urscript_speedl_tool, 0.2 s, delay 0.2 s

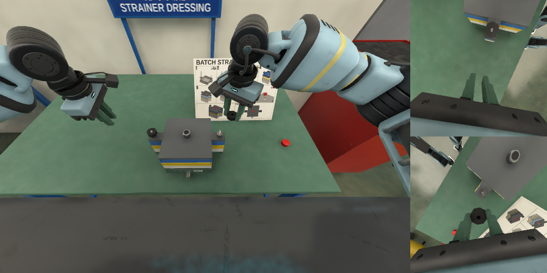R 88 319 316, 0 100 1, -79 0 61, 33. L -304 324 301, 1 99 15, 1 15 -99, 16. Base. Head 0 54. Camera 569, 0 81 58, 100 0 0

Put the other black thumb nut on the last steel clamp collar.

speedl(in_tool([0.031, 0.031, 0.023, -0.03, 0.01, -0.18]), a=5) # right
rq_move(255) # right
speedl(in_tool([0.000, 0.000, 0.000, 0.00, 0.00, 0.00]), a=5) # left
rq_move(218) # left
set_base([0.000, 0.000, 0.00])
set_head([0.00, 0.00])
